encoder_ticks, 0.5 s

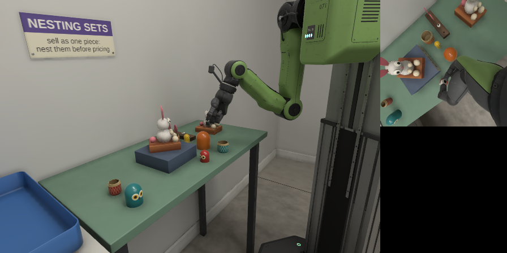R joints -5 1 136 -107 124, 425 -154 143, 64 49 -59, -15 -67 -73, 3, tips 18 34 106, 18 58 107, 6 45 62, -10 43 56. Torso joints 812. Base. Camera 662 603 376, -21 -93 -29, -97 24 -5
1995,2055,3594,836,3456,3,18,34,106,18,58,107,6,45,62,-10,43,56,812,0,0,2048

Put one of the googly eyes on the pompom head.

1995,2058,3594,837,3457,0,18,40,103,19,52,104,6,45,63,-10,43,56,812,0,0,1871
